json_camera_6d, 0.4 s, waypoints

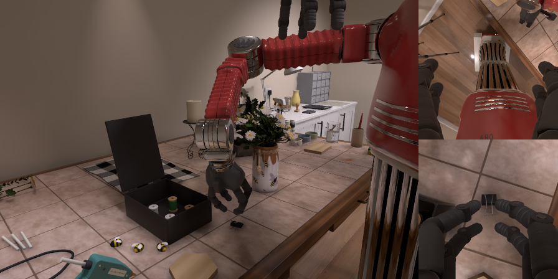R 61 171 757, 21 77 60, 90 9 -43, 18, tips 18 -17 146, 18 17 147, -18 17 147, -18 -17 147. L 154 -180 452, 3 97 26, 0 -26 97, 126, tips 18 74 147, 18 -74 147, -18 -74 147, -18 74 147. Camera 448, -2 -97 -26
{"right": {"position": [0.061, 0.171, 0.757], "rotation": [0.389, -0.628, 0.674, 0.898, 0.095, -0.430], "gripper": 0.018, "thumb": [0.018, -0.017, 0.146], "index": [0.018, 0.017, 0.147], "middle": [-0.018, 0.017, 0.147], "ring": [-0.018, -0.017, 0.147]}, "left": {"position": [0.154, -0.180, 0.452], "rotation": [-1.000, 0.025, 0.009, 0.002, -0.259, 0.966], "gripper": 0.126, "thumb": [0.018, 0.074, 0.147], "index": [0.018, -0.074, 0.147], "middle": [-0.018, -0.074, 0.147], "ring": [-0.018, 0.074, 0.147]}}

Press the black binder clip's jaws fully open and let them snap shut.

{"right": {"position": [0.069, 0.184, 0.773], "rotation": [0.390, -0.628, 0.674, 0.897, 0.095, -0.431], "gripper": 0.003, "thumb": [0.018, -0.009, 0.146], "index": [0.018, 0.009, 0.147], "middle": [-0.018, 0.009, 0.147], "ring": [-0.018, -0.009, 0.147]}, "left": {"position": [0.154, -0.180, 0.452], "rotation": [-1.000, 0.024, 0.009, 0.002, -0.259, 0.966], "gripper": 0.126, "thumb": [0.018, 0.074, 0.147], "index": [0.018, -0.074, 0.147], "middle": [-0.018, -0.074, 0.147], "ring": [-0.018, 0.074, 0.147]}}
